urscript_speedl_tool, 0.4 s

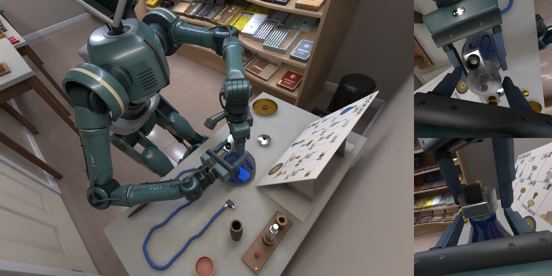R 39 561 403, 73 0 68, 68 -1 -73, 76. L 40 523 402, 0 100 0, -19 0 98, 79. Base. Camera 722, -9 77 63, 99 11 0

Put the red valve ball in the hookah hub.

speedl(in_tool([0.024, 0.012, -0.124, -0.02, -0.04, 0.03]), a=5) # right
rq_move(78) # right
speedl(in_tool([-0.001, 0.001, -0.114, 0.00, -0.02, -0.02]), a=5) # left
rq_move(73) # left
set_base([0.000, 0.000, 0.000])
